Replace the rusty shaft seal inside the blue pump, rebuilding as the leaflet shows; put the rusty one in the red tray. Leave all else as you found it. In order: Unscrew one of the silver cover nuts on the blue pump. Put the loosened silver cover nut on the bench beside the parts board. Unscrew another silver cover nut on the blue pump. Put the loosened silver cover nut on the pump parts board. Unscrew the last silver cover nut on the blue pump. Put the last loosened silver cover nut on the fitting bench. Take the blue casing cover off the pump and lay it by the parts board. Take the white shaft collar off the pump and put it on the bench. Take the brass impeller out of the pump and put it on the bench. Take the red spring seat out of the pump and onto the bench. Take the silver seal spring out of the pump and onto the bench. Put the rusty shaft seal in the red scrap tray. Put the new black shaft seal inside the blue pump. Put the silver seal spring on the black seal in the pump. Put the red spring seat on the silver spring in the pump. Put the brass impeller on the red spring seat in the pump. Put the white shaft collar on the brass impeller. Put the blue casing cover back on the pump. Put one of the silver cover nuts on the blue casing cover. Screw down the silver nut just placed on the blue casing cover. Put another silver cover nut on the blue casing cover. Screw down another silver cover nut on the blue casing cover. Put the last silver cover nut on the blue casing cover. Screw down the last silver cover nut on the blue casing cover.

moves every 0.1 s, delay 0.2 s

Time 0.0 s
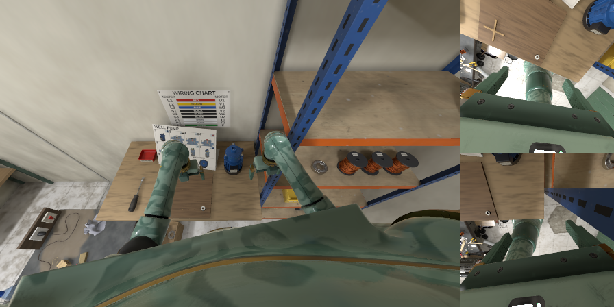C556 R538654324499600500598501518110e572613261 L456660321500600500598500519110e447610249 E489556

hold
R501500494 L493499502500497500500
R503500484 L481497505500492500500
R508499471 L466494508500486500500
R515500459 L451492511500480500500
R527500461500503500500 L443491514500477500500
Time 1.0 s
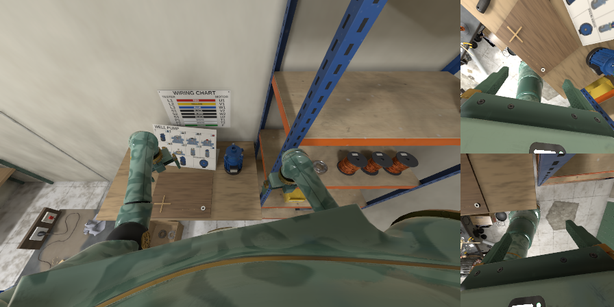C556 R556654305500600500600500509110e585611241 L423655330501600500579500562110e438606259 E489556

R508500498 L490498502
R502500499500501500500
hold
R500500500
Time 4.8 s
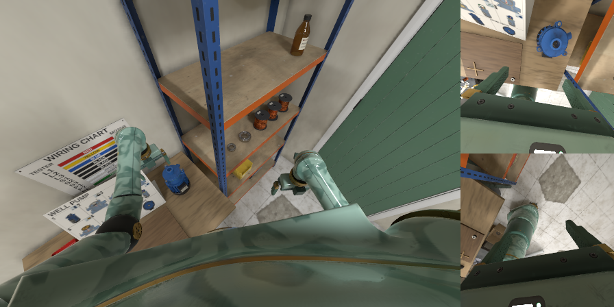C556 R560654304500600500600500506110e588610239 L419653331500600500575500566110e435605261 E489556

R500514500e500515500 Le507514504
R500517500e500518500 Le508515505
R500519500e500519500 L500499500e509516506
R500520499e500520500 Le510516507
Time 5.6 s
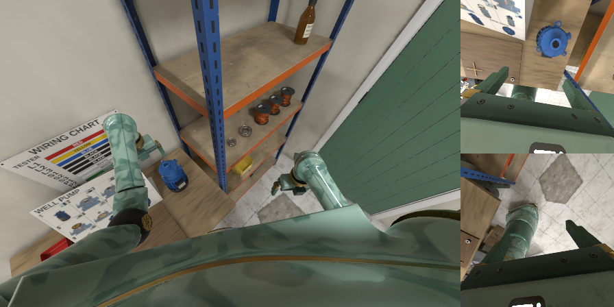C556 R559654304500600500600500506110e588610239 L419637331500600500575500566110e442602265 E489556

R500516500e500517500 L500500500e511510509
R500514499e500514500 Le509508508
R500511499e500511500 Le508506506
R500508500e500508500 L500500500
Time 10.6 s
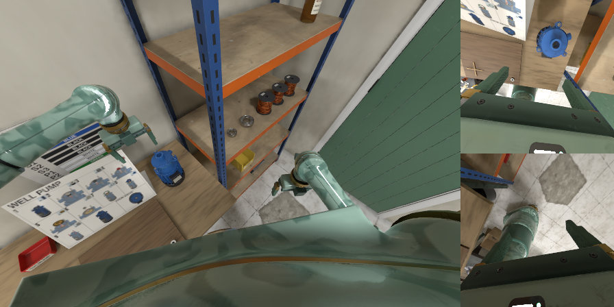C556 R560654303500600500600500506110e594608240 L419614331500600500575500566110e382561268 E489556

R500520500e505519503 Le497510503
R500521500e505519503 Le497510503
R500521500e505518503 Le498509504
R500522500e505518502 Le498508504
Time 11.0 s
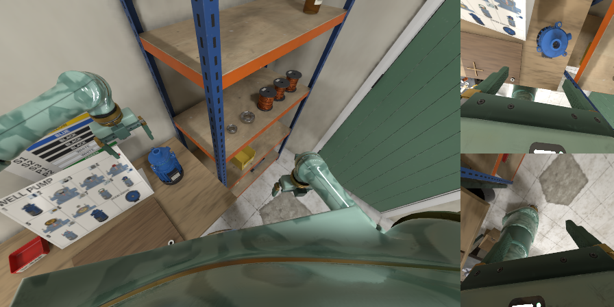C556 R560654303500600500600500506110e596608241 L419606330500600500575500566110e381557269 E489556

R500523500e505518502 Le498508504
R500523500e505518502 Le498509503
R500523500e505518503 Le498508503
R501523500e505518503 Le498508504
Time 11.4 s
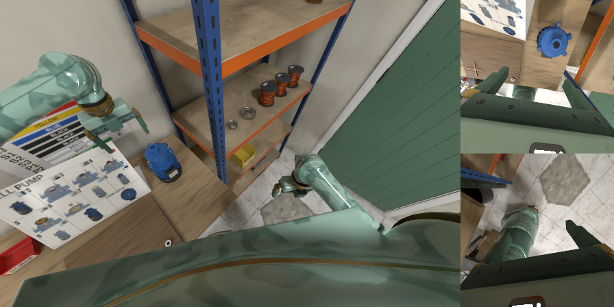C556 R560655302500600500600500506110e598607241 L420597329500600500575500566110e380552269 E489556

R501522499e505518503 Le498508504
R500521499e505518503 Le498508504
R500520500e505518503 Le499508504
R500520500e505518504 Le499508504
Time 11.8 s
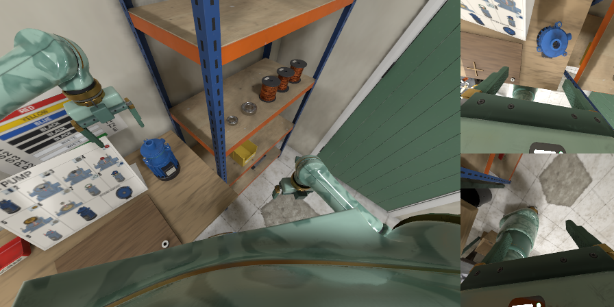C556 R560656300500600500600500506110e601604240 L420587327500600500575500566110e379545269 E489556

R500521500e505518504 Le499508504
R500521500e505518504 Le499508504
R500520500e505517504 Le499507504
R500520499e505517504 L500500500e499507504
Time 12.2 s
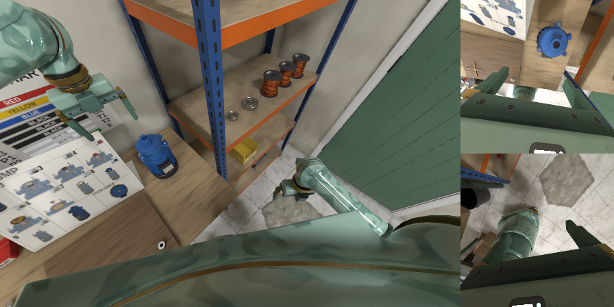C556 R561656299500600500600500506110e603604240 L420578326500600500575500566110e379540269 E489556

R500520499e505517504 Le499507504
R500518500e506517505 Le499507504
R500517500e506516506 Le500507504
R500516500e506515505 Le500507503
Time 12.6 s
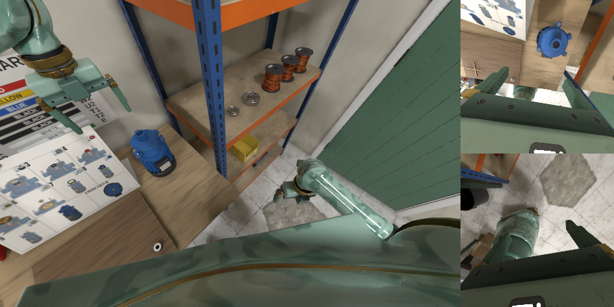C556 R561655297500600500600500506110e606602240 L420569324500600500575500566110e379534268 E489556

R500515500e505512505 Le500505503
R500513500e505510504 Le500504502
R500511500e505508504 L500500500e500504502
R500510500e505507504 Le500504502
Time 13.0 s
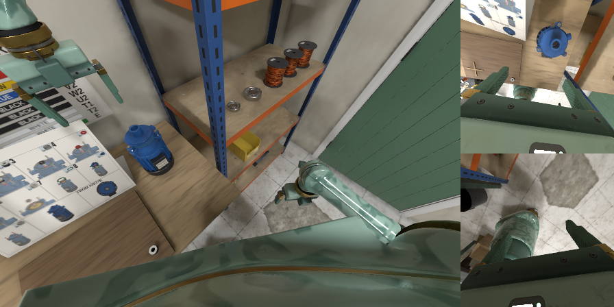C556 R561654294500600500600500506110e609599240 L421561322500600500575500566110e379529267 E489556

R500509500e505505504 Le500503502
R500508500e504504504
R500506500e504502504
R500504500e505500504 L500501500
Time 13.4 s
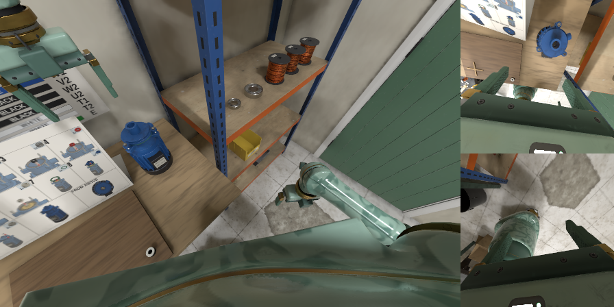C556 R561654293500600500600500506110e611597240 L421557320500600500575500566110e379526266 E489556

R500502499e505499504 L500501500
Re503498503
hold
hold
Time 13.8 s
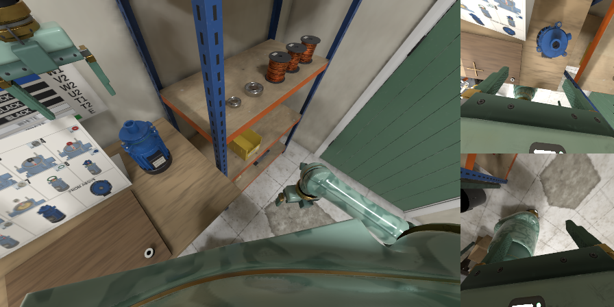C556 R562653292500600500600500506110e613595241 L421555320500600500575500566110e380524266 E489556

hold
hold
E509499
E530496
E562491
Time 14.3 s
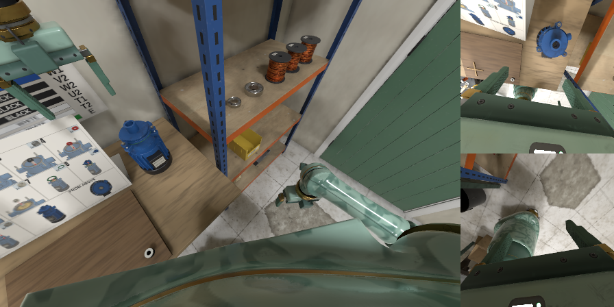C556 R562654293500600500600500506110e613595241 L421556320500600500575500566110e380525266 E489556

E595486
E623482
E641479
E647478
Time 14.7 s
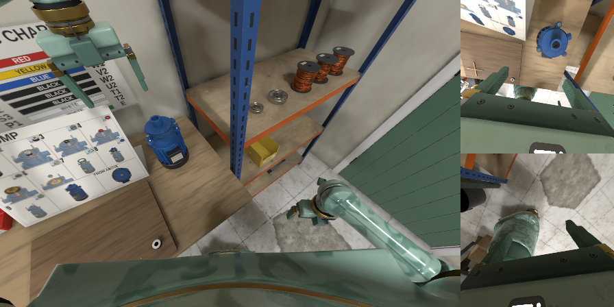C553 R579655268500600500596500472110e610596202 L456557341500600500593500537110e399526304 E509553

E641479
E622482
E593487
E557492
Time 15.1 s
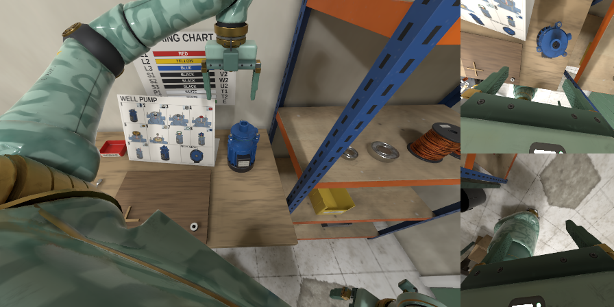C548 R587656221500600500567500426110e579598149 L520558347500600500599500483110e452527346 E540548

hold
hold
hold
hold
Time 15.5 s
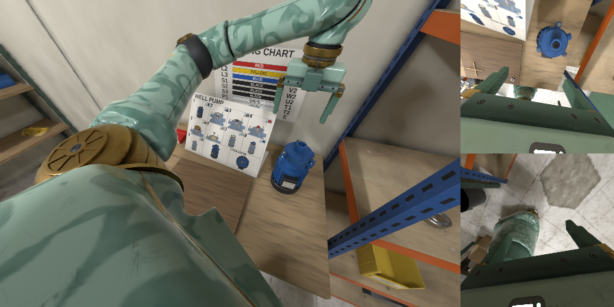C546 R582657199500600500546500411110e557599131 L549559338500600500591500459110e483528354 E555546

hold
hold
L504506505500500500490
L511514511500500500467e505506500
L519525519e511512499
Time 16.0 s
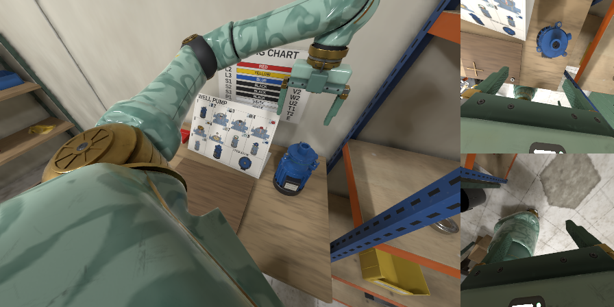C546 R582657199500600500546500411110e556599131 L551560339500600500591500458108e484529354 E555546

R501500500 L526532525500500500476e517522498
L528536527
L529538528500501500477
L529536529501501499500
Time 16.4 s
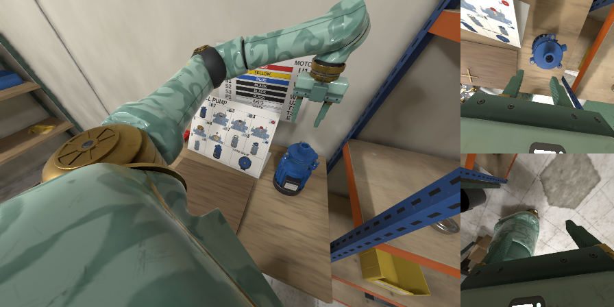C546 R582656198500600500546500411110e556599131 L561572348499600499591500458054e491536353 E555546

L528535528501501499490
L522528521
L515520514
L507509507
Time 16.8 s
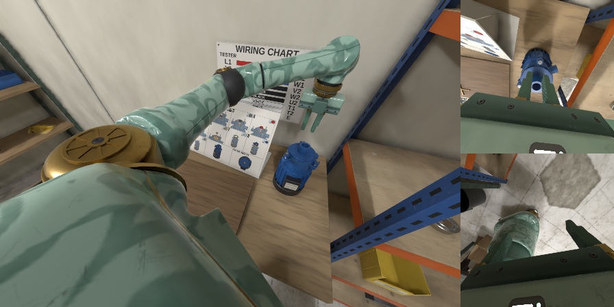C546 R582656198500600500546500411110e556599131 L572587359499600499590500457020e502545348 E555546

L502502502
hold
hold
hold
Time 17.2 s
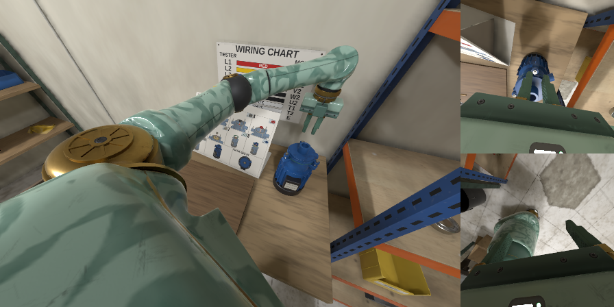C546 R582656198500600500546500411110e556599131 L574589361500600500590500457020e504546347 E555546

L497505499500493500500
L495511498500487500500
L495520499500490500500
L498526499
L500521499
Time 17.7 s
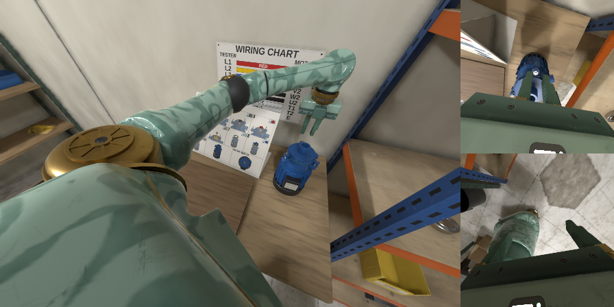C546 R582656198500600500546500411110e556599131 L573594361500600500595500469020e502549348 E555546

L500511499
L499503500
L499501500500500500480
hold
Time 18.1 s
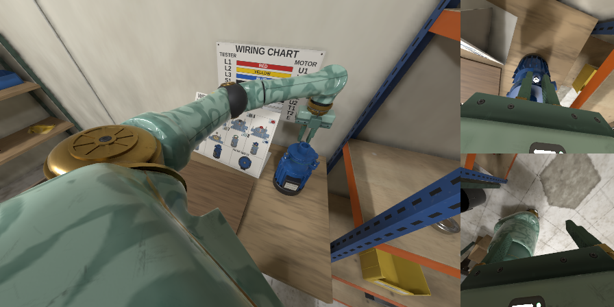C546 R582656198500600500546500411110e556599131 L573600360500600500595500469020e502552348 E555546

hold
hold
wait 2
L499499500501484500500
L498499500501468500500
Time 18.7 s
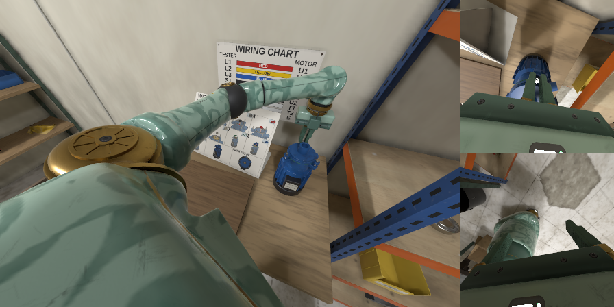C546 R582656198500600500546500411110e556599131 L573600361500600499595500469009e502552348 E555546

L498499500500465500500
L499500500500475500515
L500499500500508500505
L502499500500541500500
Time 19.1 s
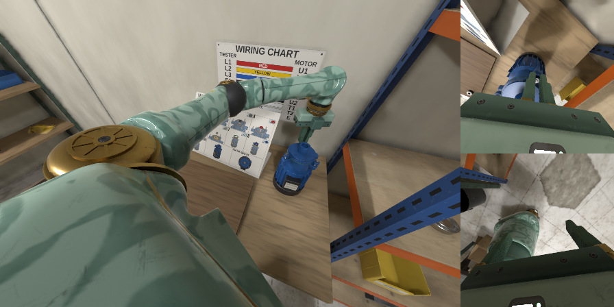C546 R582656198500600500546500411110e556599131 L572600361500600500600500509009e501550348 E555546

L502500499500557500500e504512495
L501500499500558500500
L501500499500547500500
L501500499500529500486
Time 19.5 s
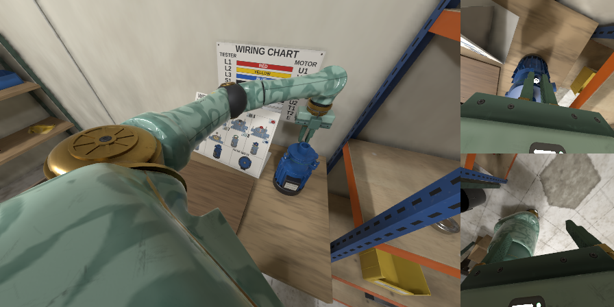C546 R582657198500600500546500411110e556599131 L573600361500600500588500453014e502554347 E555546

L500500500500493500500
L498500501500459500500
L497500501500443500500
L497500500500442500500
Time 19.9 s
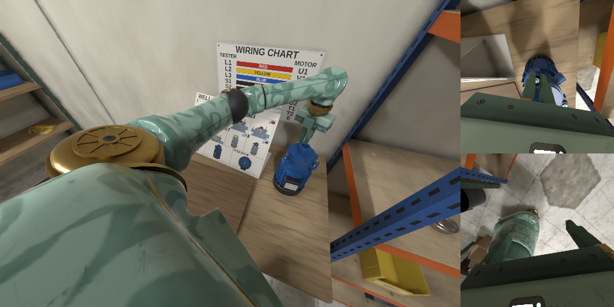C546 R582657198500600500546500411110e556599131 L573600361500600500579500438009e503554347 E555546

L498500500500452500500
L499500500500471500514
L500500500500507500505
L502500500500541500500
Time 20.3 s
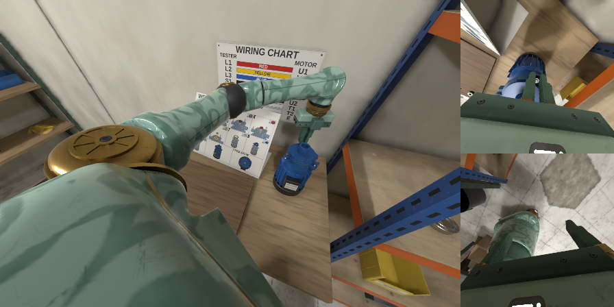C546 R582657198500600500546500411110e556599131 L572600361500600500599500512014e501551348 E555546

L502499499500557500500
L501499498500558500500
L501500499500547500500
L501500499500529500486
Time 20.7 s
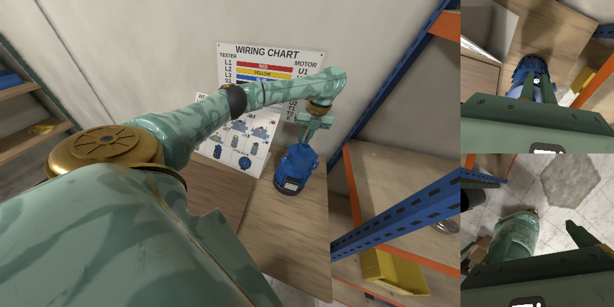C546 R582657198500600500546500411110e556599131 L573600361500600500583500444014e502554347 E555546

L500499500500493500500
L498499501500459500500
L498499501500443500500
L497499500500443500500
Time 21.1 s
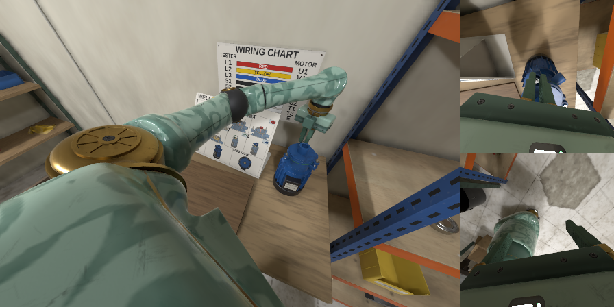C546 R582657198500600500546500411110e556599131 L573601361500600500585500447009e502553347 E555546

L498499500500453500500
L499499500500471500514
L500499500500507500505
L501499500500541500500
